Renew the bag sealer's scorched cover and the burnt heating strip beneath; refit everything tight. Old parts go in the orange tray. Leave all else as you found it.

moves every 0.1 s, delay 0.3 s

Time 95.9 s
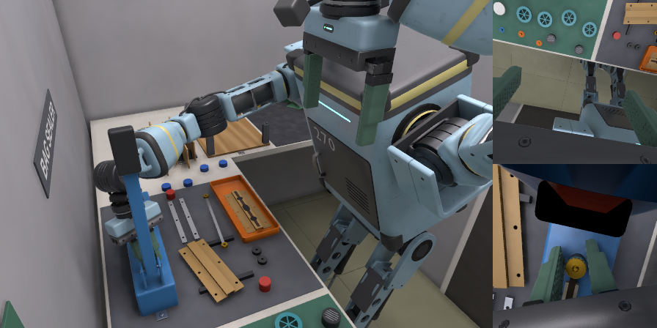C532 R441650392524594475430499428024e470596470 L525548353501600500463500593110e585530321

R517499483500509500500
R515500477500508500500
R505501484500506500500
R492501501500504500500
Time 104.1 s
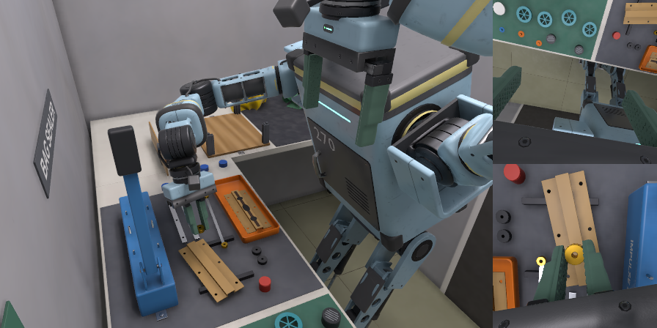C532 R472642409518594472418498443018e462596502 L525548353501600500463500593110e585530321

R519539505500507500500
R508539503500506500500
R502534501500505500500
R500529501500503500500e505512501
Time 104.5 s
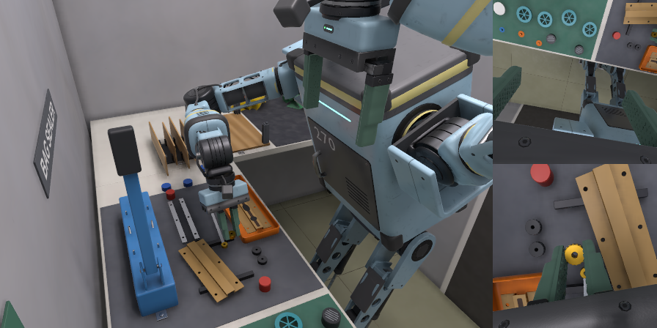C532 R489654414515594469411500455018e464604506 L525548353501600500463500593110e585530321

R500521500500502500500e503507500
R500514500
R500507500
hold
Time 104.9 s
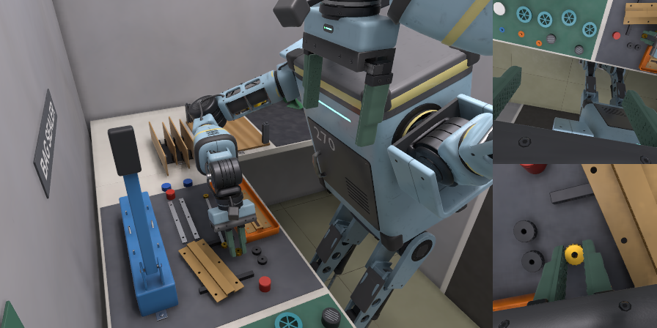C532 R491669415513594468408500462018e467612507 L525548353501600500463500593110e585530321

hold
R500501500500500500511
hold
hold
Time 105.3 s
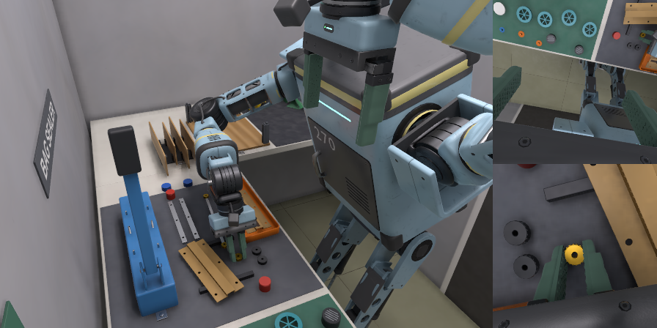C532 R491673415512594468407500463018e467613507 L525548353501600500463500593110e585530321

hold
hold
R501494500
R501484500
R500469500502505499500
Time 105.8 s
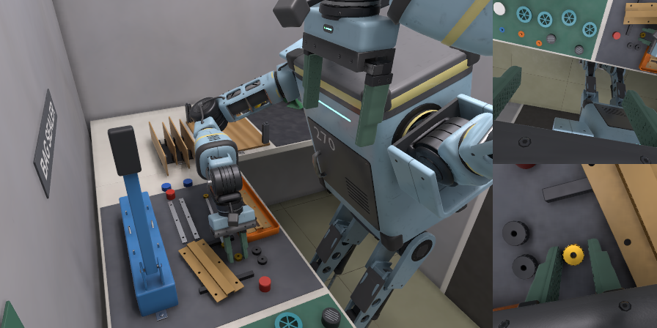C532 R491673415512594468407499463029e467613507 L525548353501600500463500593110e585530321

R498458500504511498506
R494454502506515497500
R488456506507516497500
R476465512507517497500e492475505
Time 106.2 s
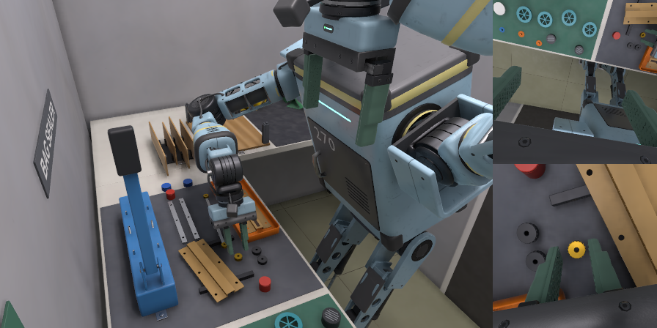C532 R491663415512594469405501468029e466610507 L525548353501600500463500593110e585530321

R465476518507517497500
R456485523506517498500
R452491525506517498500
R451494526506516498500
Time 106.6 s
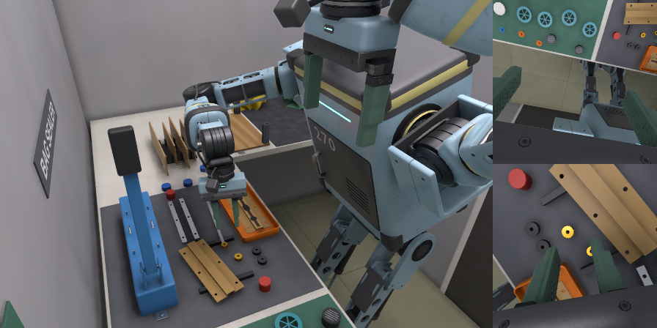C532 R485647418509597476401507490034e463600506 L525548353501600500463500593110e585530321

R451495526506516499500
R451495526506516500500
R451494526506516500500e500488510
R451494526505516500500
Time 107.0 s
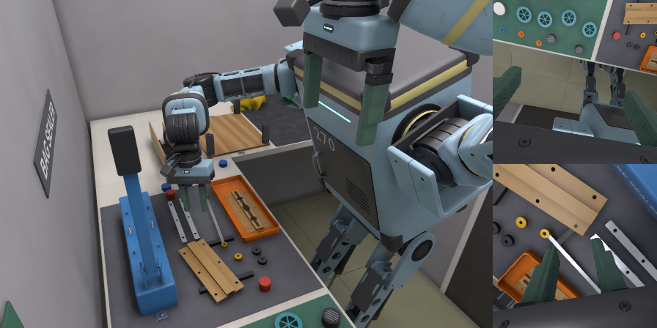C532 R461642430507598483402510520035e462595514 L525548353501600500463500593110e585530321

R451495526505517501500
R451495526506517501500
R452495525505516501500
R459500522505515502500
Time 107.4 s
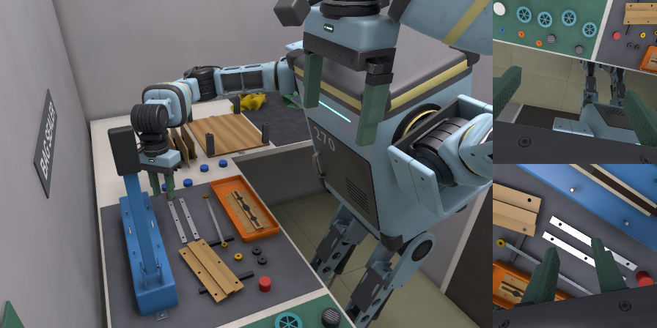C532 R439639441504599490411508544035e462590518 L525548353501600500463500593110e585530321

R467507518505515502500
R480512511503511502500
R493513504502506501500
R499509500501503501500
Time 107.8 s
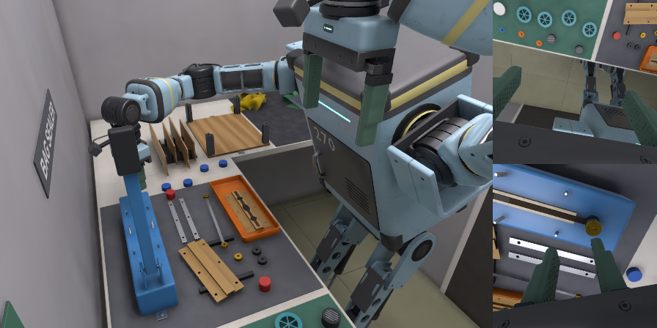C532 R421638450501600496422503563035e461588517 L525548353501600500463500593110e585530321

hold
R500500500
hold
R500501500
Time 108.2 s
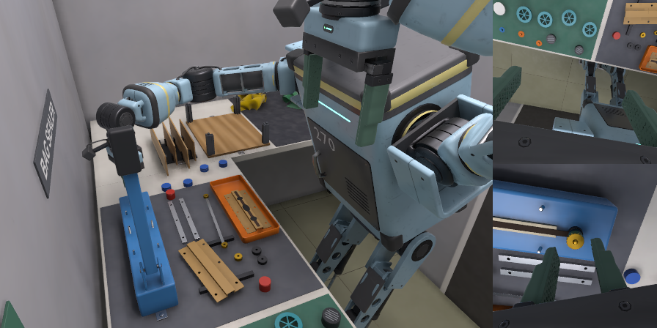C532 R416642452499600499430500572035e461590515 L525548353501600500463500593110e585530321

R500508500
R500515501e500503500
R500518501
R500516500
R500510500
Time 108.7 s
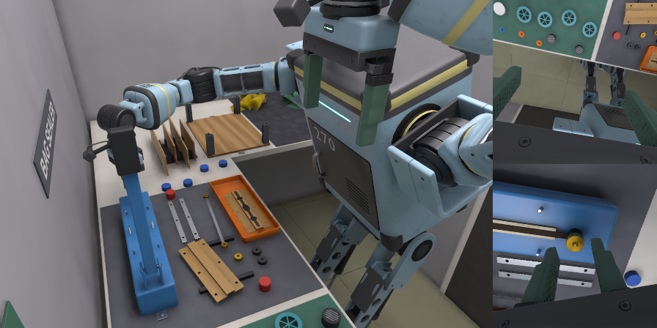C532 R416645452499600500430499572035e461590515 L525548353501600500463500593110e585530321

R500503500
hold
R500500500500500500465
R500500500
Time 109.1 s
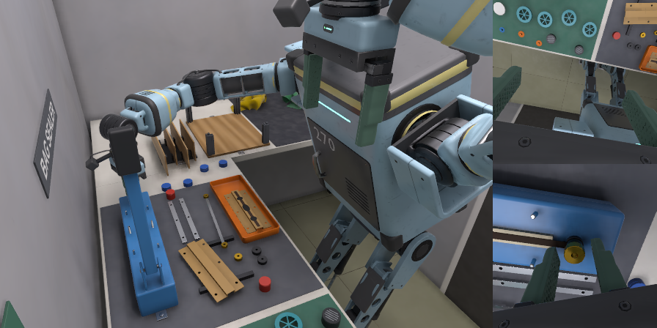C532 R416650453499600499430500572035e461592515 L525548353501600500463500593110e585530321

hold
hold
hold
hold
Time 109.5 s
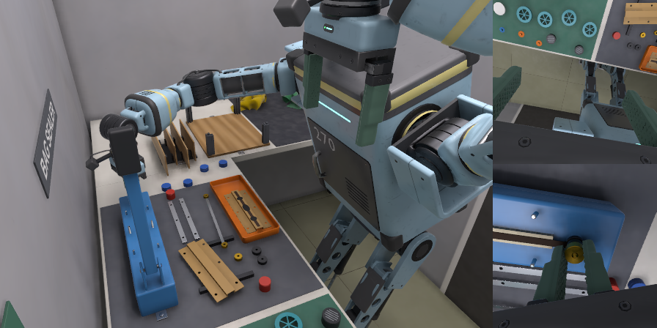C532 R416650452499600499430500572019e462592515 L525548353501600500463500593110e585530321

R500500500500477500500
R500500500500454500500
R500500500500447500500
R500500500500446500500e499495500
R500500500500445500500
R500500500500446500500
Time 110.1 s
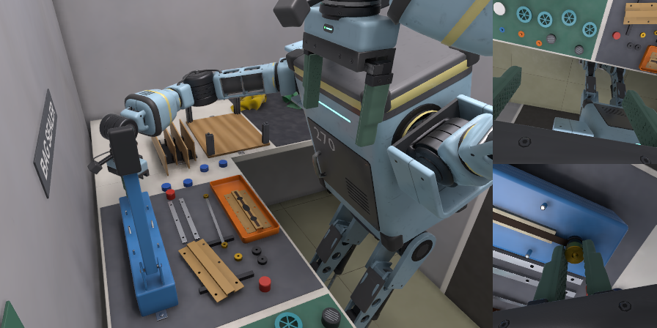C532 R416650452499600499410499544018e462592515 L525548353501600500463500593110e585530321

R500500500500446500500
R500500500500450500500
R500500500500469500500
R500500500500489500500
